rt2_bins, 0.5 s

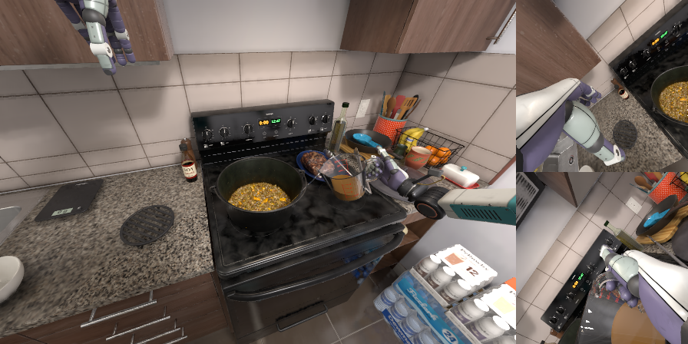R 508 -538 1126, 65 76 7, 76 -65 -3, 0, tips 54 100 78, 21 37 75, 5 28 60, -11 29 64, -28 42 77. L 516 81 1445, 0 0 -100, -100 0 0, 93, tips 15 10 122, 21 -103 119, 4 -105 123, -13 -106 119, -28 -102 98. Camera 115 -28 1475, 76 -25 -60, -31 -95 0

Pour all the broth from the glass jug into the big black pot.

0 176 166 179 118 132 137 255 128 128 128 128 128 128 128 128 126 129 127 124 128 127 126 128 128 128 128 128 128 0 128 128 128 128 128 128 128 128 128 128 128 128 128 128 128
